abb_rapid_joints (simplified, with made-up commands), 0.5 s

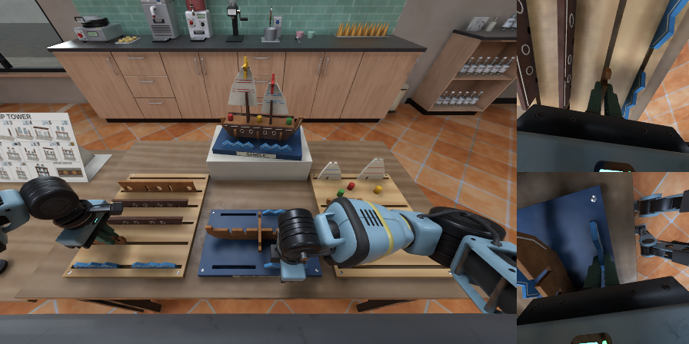R joints 81 28 -86 125 -120 96 5, 320 -72 21, 1 1 -100, -100 0 -1, 7. L joints 103 80 -102 114 79 -71 -54, 388 430 36, 0 1 -100, -100 0 0, 7. Torso joints 436. Base. Head 0 47. Camera 177 0 547, 68 0 -73, 0 -100 0
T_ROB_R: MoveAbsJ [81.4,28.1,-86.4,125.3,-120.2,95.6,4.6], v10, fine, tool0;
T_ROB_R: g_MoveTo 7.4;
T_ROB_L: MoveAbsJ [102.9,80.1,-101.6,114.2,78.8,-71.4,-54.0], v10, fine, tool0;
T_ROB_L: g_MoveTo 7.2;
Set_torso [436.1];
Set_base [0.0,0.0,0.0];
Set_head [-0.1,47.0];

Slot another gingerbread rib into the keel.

T_ROB_R: MoveAbsJ [81.6,28.1,-86.3,125.4,-120.0,95.8,4.7], v10, fine, tool0;
T_ROB_R: g_MoveTo 19.4;
T_ROB_L: MoveAbsJ [103.1,80.2,-101.4,114.4,78.9,-71.6,-54.0], v10, fine, tool0;
T_ROB_L: g_MoveTo 0.1;
Set_base [-0.1,0.2,0.0];
